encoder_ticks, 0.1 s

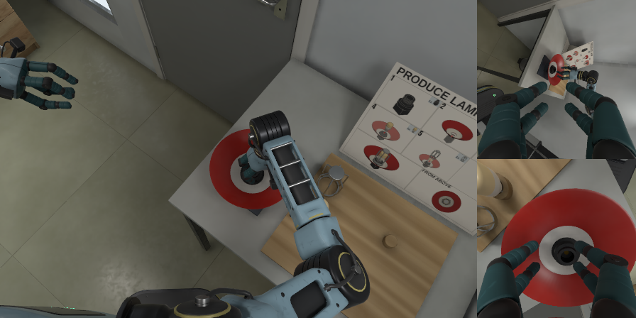R joints 18 46 -27 90 -132 87 98, 451 -344 120, 0 0 -100, -19 98 0, 52, tips 19 -34 131, 19 34 131, -19 34 131, -19 -34 131. L joints 55 33 -49 68 -68 76 -74, 559 80 335, -5 -86 -51, -1 -51 86, 26, tips 18 21 131, 19 -21 131, -19 -21 131, -19 21 131. Torso joints 890. Base. Camera 113 -276 981, 40 -1 -92, -3 -100 -1
2249,2566,1737,3071,550,3041,3158,52,19,-34,131,19,34,131,-19,34,131,-19,-34,131,2669,2421,1495,2826,1273,2917,1208,26,18,21,131,19,-21,131,-19,-21,131,-19,21,131,890,0,0,2048

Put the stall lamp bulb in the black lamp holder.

2225,2668,1728,3115,629,3012,2864,52,19,-34,131,19,35,131,-19,35,131,-19,-35,131,2669,2420,1495,2825,1273,2917,1208,25,18,21,131,19,-21,131,-19,-21,131,-19,21,131,890,0,0,2048
